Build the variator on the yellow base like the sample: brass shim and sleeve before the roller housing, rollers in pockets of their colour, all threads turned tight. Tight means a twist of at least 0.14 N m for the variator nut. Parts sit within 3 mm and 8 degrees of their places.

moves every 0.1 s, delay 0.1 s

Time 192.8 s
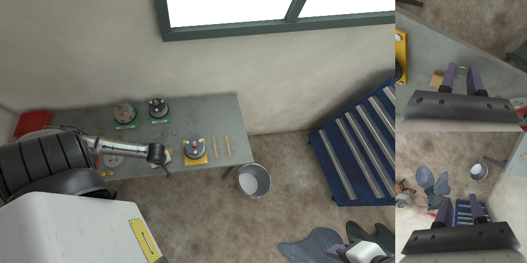C565 R584618222500600501456499590035e601558142 L458714303500600500408500460027e386629301 E554565

L526461513500491500500
L531465516500490500500
L534469518499489500500e524512511
L537474519499488500500e529515510
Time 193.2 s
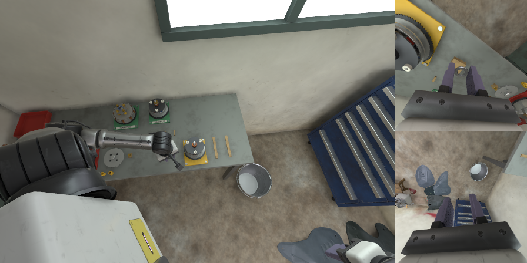C565 R584618221500600501456499590035e601558142 L468697309500600500414500449027e389630305 E554565

L538477520500487500500e534518507
L540482520500487500500e538520505
L540488521500487500500e541519505
L536498519500487500500e538516502
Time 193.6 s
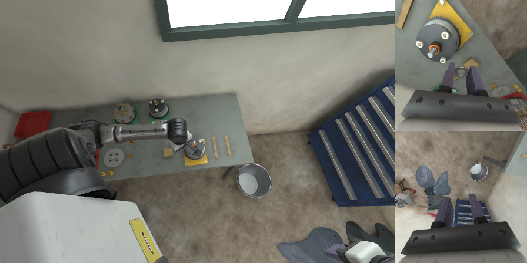C565 R584618221500600501456500590035e601559142 L485686317500600499426499433027e404638308 E554565

L528508514501489500500
L516512508501493500500
L506512503
L501507501
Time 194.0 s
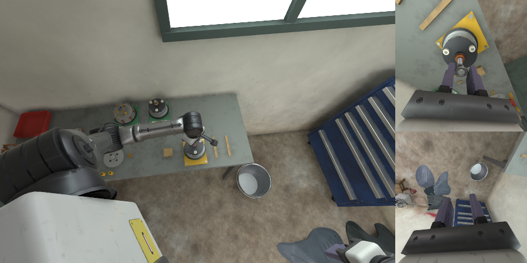C565 R584618221500600501456500590035e601559142 L497688323500600500437499422027e417644308 E554565

hold
L500500500
hold
hold
L500503500
